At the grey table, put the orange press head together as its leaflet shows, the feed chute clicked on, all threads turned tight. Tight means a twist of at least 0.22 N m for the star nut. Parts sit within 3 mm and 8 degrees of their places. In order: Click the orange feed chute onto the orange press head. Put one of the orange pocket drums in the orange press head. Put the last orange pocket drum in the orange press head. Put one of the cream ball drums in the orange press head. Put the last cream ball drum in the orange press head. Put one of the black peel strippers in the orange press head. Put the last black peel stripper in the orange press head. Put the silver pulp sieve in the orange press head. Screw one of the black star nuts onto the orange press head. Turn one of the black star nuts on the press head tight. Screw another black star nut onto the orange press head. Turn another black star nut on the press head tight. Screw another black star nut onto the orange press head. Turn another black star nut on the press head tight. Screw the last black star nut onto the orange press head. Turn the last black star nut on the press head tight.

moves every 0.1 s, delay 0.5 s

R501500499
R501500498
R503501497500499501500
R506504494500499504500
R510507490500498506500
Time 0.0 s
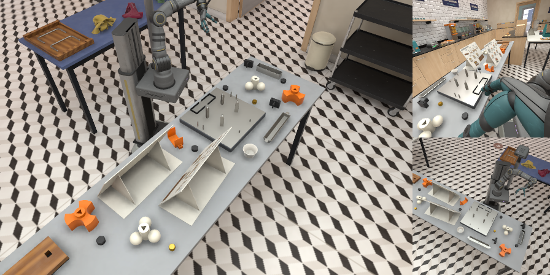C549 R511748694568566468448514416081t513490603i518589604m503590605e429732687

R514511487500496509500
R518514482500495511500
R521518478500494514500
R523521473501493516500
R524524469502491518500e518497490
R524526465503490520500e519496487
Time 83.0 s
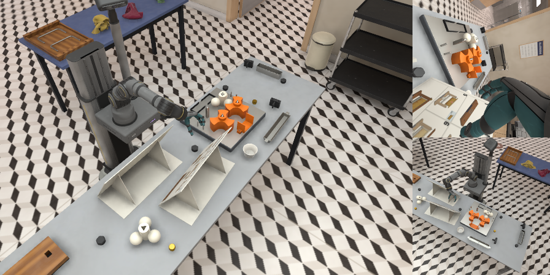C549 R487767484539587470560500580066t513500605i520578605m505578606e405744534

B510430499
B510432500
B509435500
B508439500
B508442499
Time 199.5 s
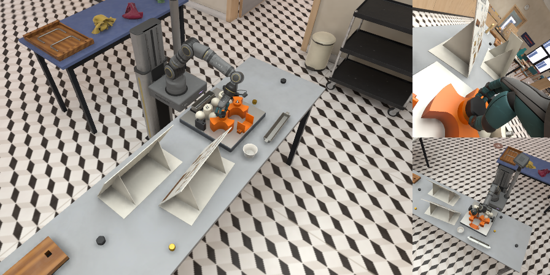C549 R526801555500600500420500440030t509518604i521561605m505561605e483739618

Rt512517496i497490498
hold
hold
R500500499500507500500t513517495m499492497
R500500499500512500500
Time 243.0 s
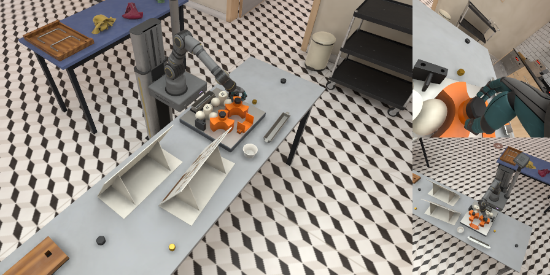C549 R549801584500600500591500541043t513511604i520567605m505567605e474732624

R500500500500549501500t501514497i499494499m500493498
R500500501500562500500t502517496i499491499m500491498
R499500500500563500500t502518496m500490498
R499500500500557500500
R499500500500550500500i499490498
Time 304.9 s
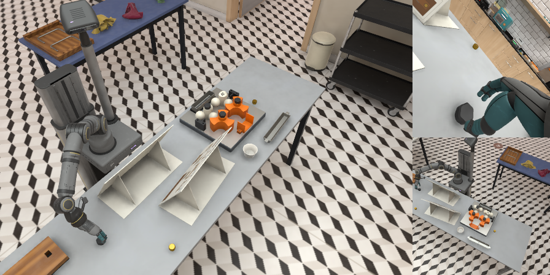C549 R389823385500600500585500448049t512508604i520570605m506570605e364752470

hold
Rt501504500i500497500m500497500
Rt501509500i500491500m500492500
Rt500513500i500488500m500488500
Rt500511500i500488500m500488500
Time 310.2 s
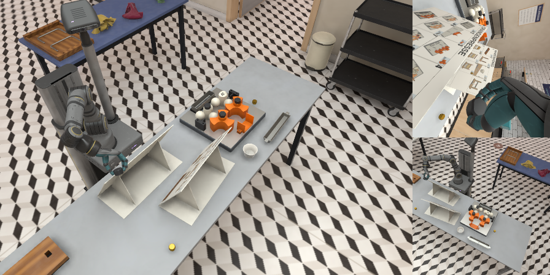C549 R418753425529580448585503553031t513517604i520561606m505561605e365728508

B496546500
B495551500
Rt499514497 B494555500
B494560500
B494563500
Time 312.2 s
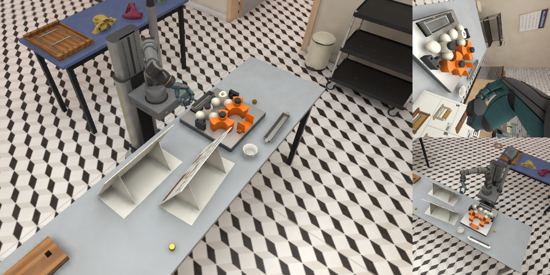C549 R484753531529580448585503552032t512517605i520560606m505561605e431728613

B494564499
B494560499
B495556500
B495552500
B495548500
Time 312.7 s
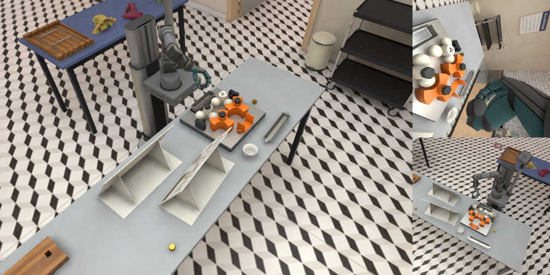C549 R505753565529580448585503552032t512517605i520560606m505561605e451728645

B496543500
B497538500
B497532500
B497527500
B498521500
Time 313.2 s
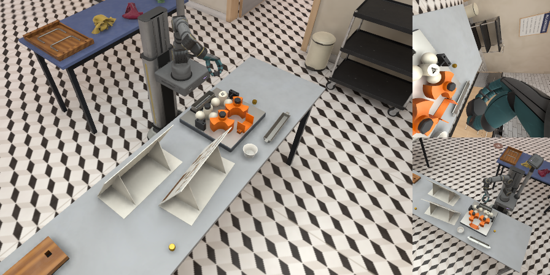C549 R519753587529580448585503552032t512517605i520560606m505561605e466728669

B498516500
B499510500
hold
hold
hold
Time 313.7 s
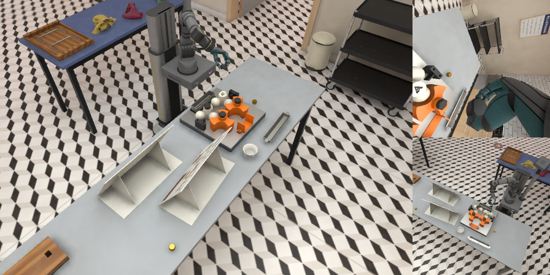C549 R527753601529580448585503552032t512517605i520560606m505561605e475728683

hold
hold
R500510499504500502500
R500521498509500505500
R500534496513500507500
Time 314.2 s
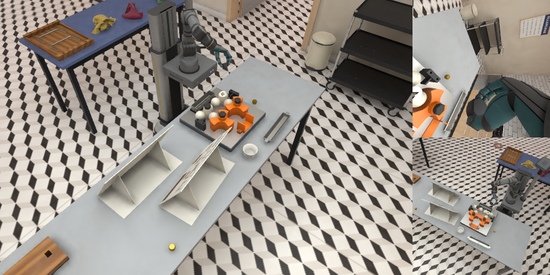C549 R529753602529580448585503552032t512517605i520560606m505561605e476728685

R501540496516500509500
R501544496517500509500
R501545496518500510500
R500546496518500510500
R500546496518500510500
R500546496518500509500
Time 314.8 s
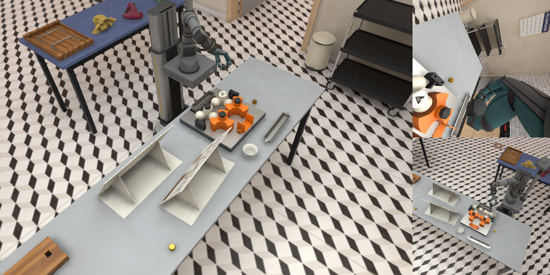C549 R528763602523588459585502553032t512517605i520560606m505561605e478730680

R500544496517501509500
R500538496514501508500
R501529497511500506500
R501517499
R501507500503500502500
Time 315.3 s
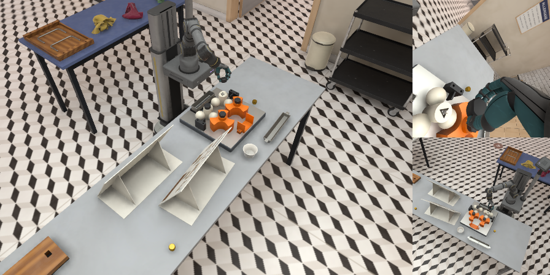C549 R528781601510598482585501553032t512517605i520560606m505561605e482737667

hold
R500499500
hold
hold
R500502500
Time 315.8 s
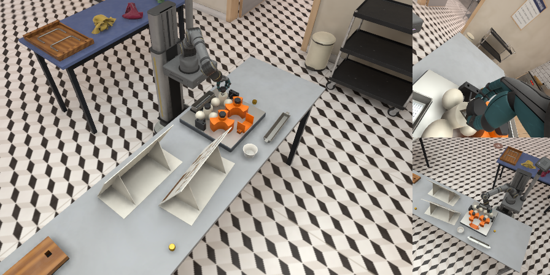C549 R528795600501600500585499553032t512517605i520560606m505561605e485744659

R500504500501500499500
R500506500
R500506500501499500500
R500506500
R500506500
R500506500
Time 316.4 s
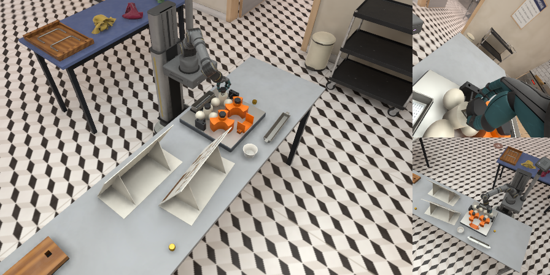C549 R528796601500600501585500553032t512517605i520560606m505561605e485744658

R500506500
R500506500
R500506500
R500504500
hold
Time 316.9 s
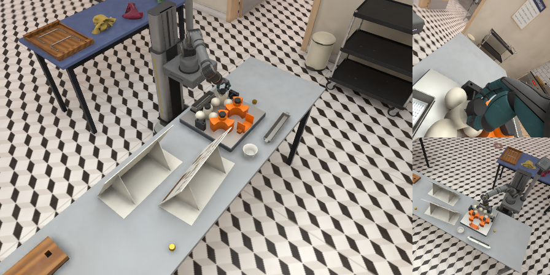C549 R528799601500600502585499553032t512517605i520560606m505561605e485745658

hold
R500501499499501500500
R500501499499505500500
R501501499499524500500
R501501499499545500500
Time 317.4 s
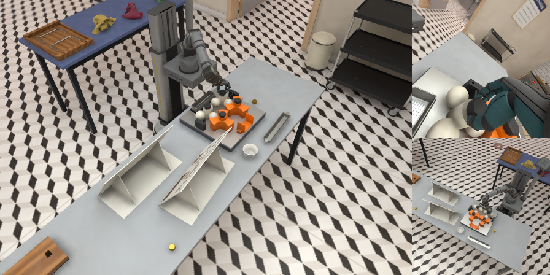C549 R528801601500600502585499553031t512517605i520560606m505561605e485745658

R500500499499561500500
R500500499500567500500
R499501499500569500500
R499501499500567500500
R498501500499560500500
R498501500499552500500
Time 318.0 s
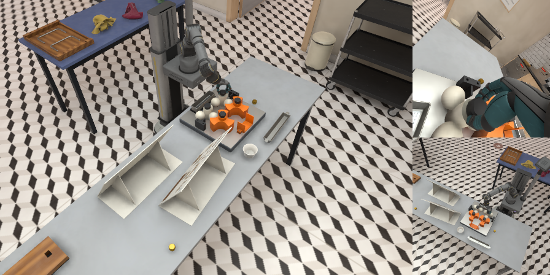C549 R528801601500600500599500513031t513517605i520560606m505561605e483737668

R499501500500546500500
R499501500500544500500
R499501500500544500500
R499501500500545501500t500512497i499491498
R499501499500551501500
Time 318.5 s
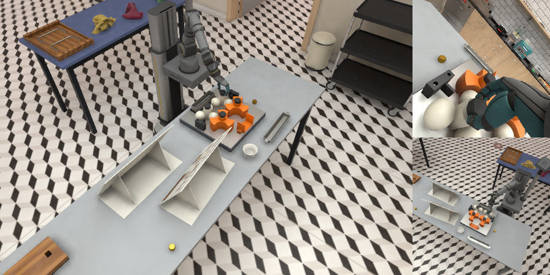C549 R528801601500600500567500426031t513518605i520562606m505562605e480728687

R499501499500559502500
R499500499500566502500
R498500500500569502500
R498500500500569502500
R499500501500569502500
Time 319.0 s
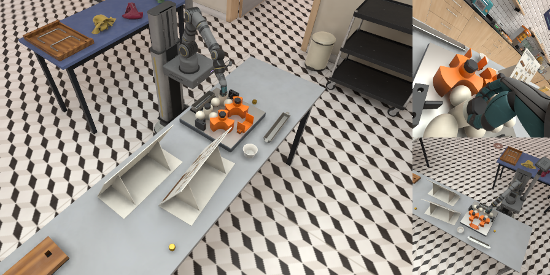C549 R528801601502600501505501400031t513519604i521562606m505563605e484728689

R499500501500569501500
R499500501500567501500
R500500501501549501500
R500501502501526501500
R500500502
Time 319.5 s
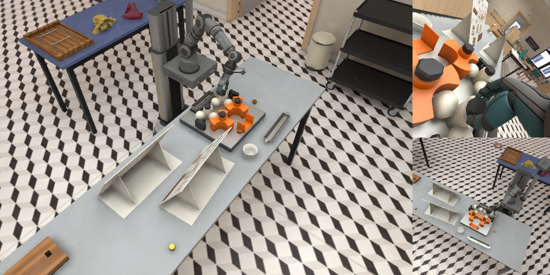C549 R528801600500600500412500453031t513517604i521561605m506561605e503738680

hold
hold
R500499500500500500500
hold
hold
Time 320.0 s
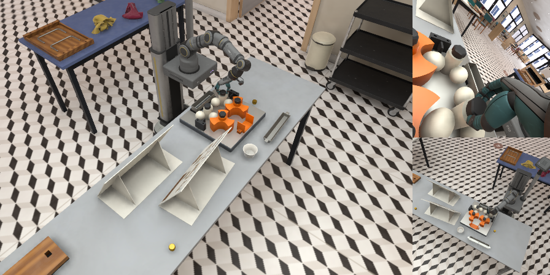C549 R528801600499600500400499506031t514517604i521560605m505561605e512752668

hold
R500499500500500500500
hold
hold
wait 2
R500500501t500508499i499496499m500496499
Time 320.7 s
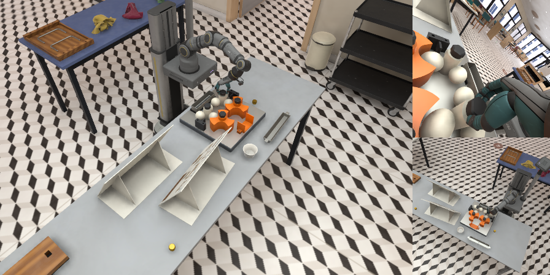C549 R528801600499600500400499507031t513517604i521560605m505561605e512753667

R500500502500499499500t500501500i500499500m500499500
Rt500499500i500501500m500501500
Rt500499500i500502500m500502500
R501500501501500500500t499498500i500502500m500502500
R500500501501497500500t499498500i500502500m500503500
R500500500500479500500t499495500i499506500m500505500
R500500500500458500500t500497500
R500499500500443500500t500498500i499503500
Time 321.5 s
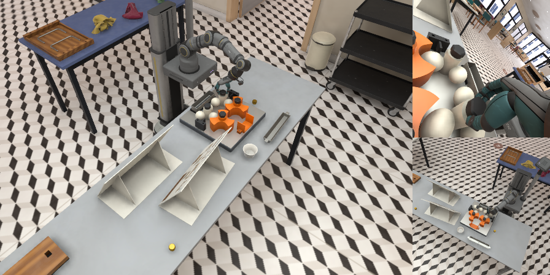C549 R528801600500600499400500506034t514515605i521562606m505562605e512752668

R499499500500438501500
R499499500500436501500
R500500500500436500500
R501500500500436500500
R500500500500437500500
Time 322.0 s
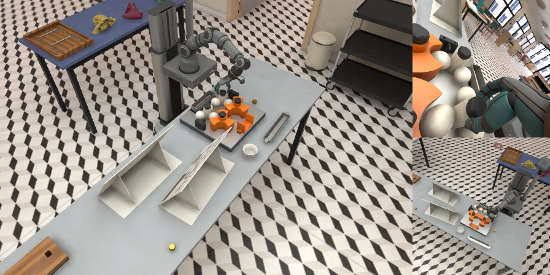C549 R528801600500600500403500476044t513511605i520568606m505567605e508743676

R500499500500441500500
R499499500500445500500
R499499499500449499500
R499499499500452499500
R499498498500454499500
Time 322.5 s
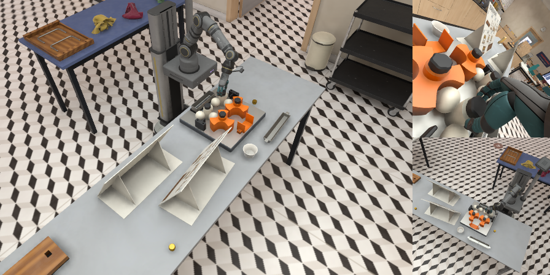C549 R528801601499600501464500407045t513511605i520568606m505568605e490730687

R499499498500453500500
R500499497501449499500
R501499498501445499500
R502498498501441498500e499514461
R501499499501438498500
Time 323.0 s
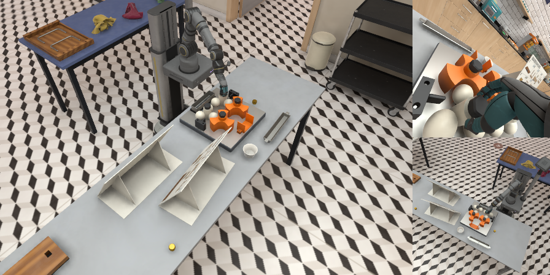C549 R528801601498600500543501410045t513511605i520568606m505568605e481728689

R500499498501436499500
R500500499501436499500
R500500499502436500500
R499500499502437500500
R499500499502437500500
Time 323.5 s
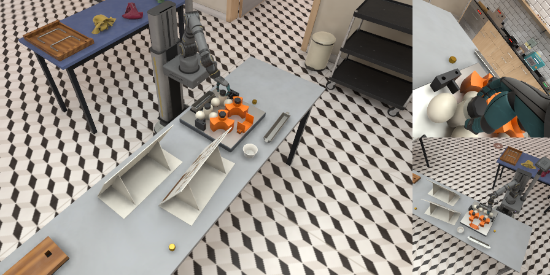C549 R528801601498600499598502478045t513511605i520568606m505568605e481732676

R499500500501447500500t500506500i500495500m500495500
R500501500501466500500t500511500i500490500m500489500
Rt500509500m500491500
R500500501t500504499i500500499m500500499
R500500501500509501500t500509498i500499499m500499498
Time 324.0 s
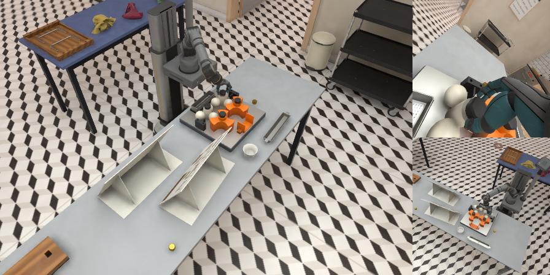C549 R528801600499600498573502569045t513511605i520568606m505568605e486749654

R500500500500529500500t501514497i499497499m500497498
R500499501500549500500
R500499501500560499500t502515497i499494499m500494499
R500499501500564500500
R501499501500565499500
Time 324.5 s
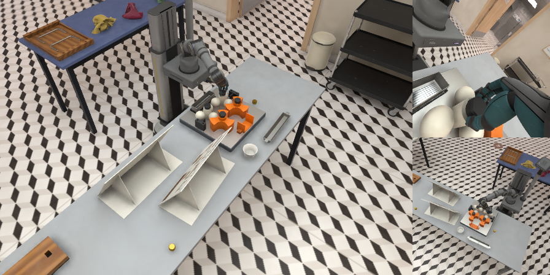C549 R528801600500600499549501587035t513515605i520562605m505562605e489756649

R501499501500565500500
R500499501499564499500
R500499501499563500500
R500499500499561500500
R500499500499557500500
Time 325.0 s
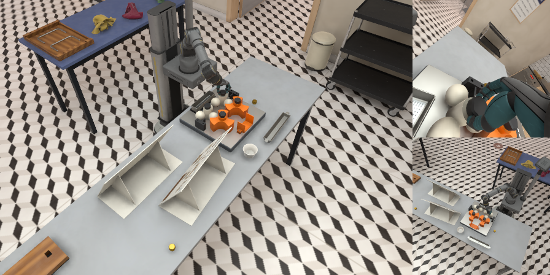C549 R528801600498600499595502530033t512516604i520562605m506562605e481738665

R500499500499553499500
R501499500499549499500
R501499500499547499500
R501499500499548499500
R501499499499550500500
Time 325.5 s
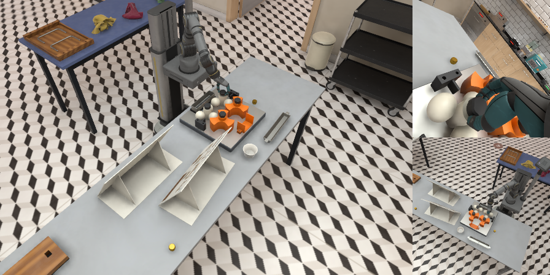C549 R528801601497600501575502433033t512517604i520562605m506562605e480729684

R500499499498555500500
R500499499498560501500t503512498i499492499m499492498
R500499499498563501500
R500499499499564500500
R500499499499564500500
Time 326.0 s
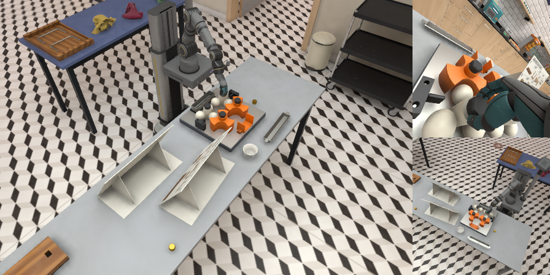C549 R528801601499600501518502402033t512518604i520563605m506563605e483728689

R500499499499564500500t501514497i499494499m500495498
R500499499499564501500
R499499500499563501500
R499499500500547501500
R499499500500526500500
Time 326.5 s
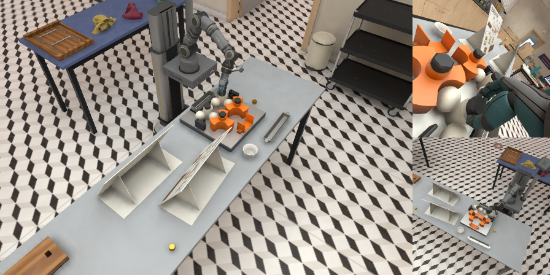C549 R528801601500600501434501425032t514517605i520562605m505561605e499736681

hold
hold
hold
Rt501508498i500496499m500497499
Rt500501500i500499500m500499500
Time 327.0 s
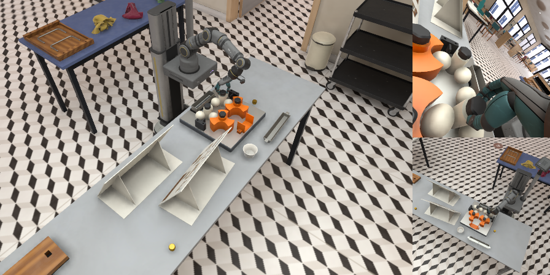C549 R528801600499600500400499502032t513517605i520562605m505562605e511751667

Rt500499500i500501500m500501500
R499499500500501500500t500499500i500502500m500502500
Rt500499500i500503500m500503500
R500500500500497500500t500498500i500503500m500503500
R500500500500479500500t500496500i500504500m500504500
R500499500500458500500
R500499500500443500500t500498500
R500499501500437500500m501501500
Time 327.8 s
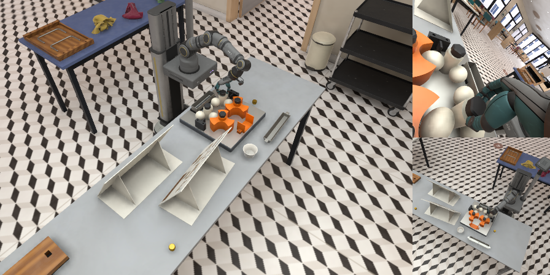C549 R528801600500600500400500506037t513514605i520564605m505563605e511752667

R500500500500436500500
R500500501500436500500
R500500500500436500500
R500499501500437500500
R500499500499441500500
